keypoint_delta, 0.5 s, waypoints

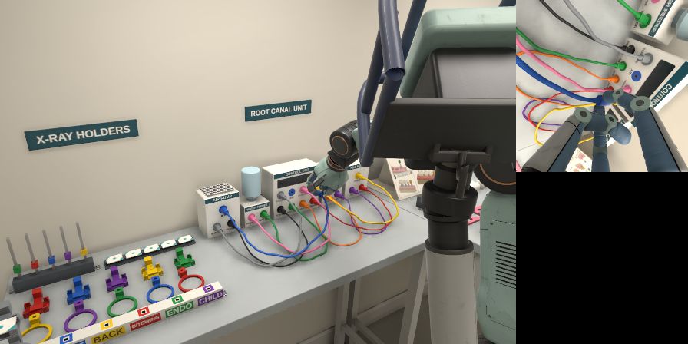R 182 423 931, -14 81 57, -21 -58 78, 19, tips 0 28 102, 13 2 145, -11 1 145. Base. Camera 553, -1 36 93, 100 2 0

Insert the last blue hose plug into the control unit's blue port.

R479507537471492501469509475t500500499i482497490m517497491
